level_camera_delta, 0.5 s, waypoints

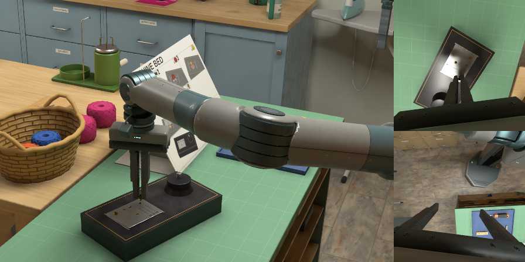R 596 548 1866, 0 100 0, -56 0 -83, 128. L -105 761 1287, 0 100 0, -99 0 13, 8. Base. Camera 843, 1 42 91, 100 -3 0

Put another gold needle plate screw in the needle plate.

R500500500500500500500 L500504500500500500492 B500500500
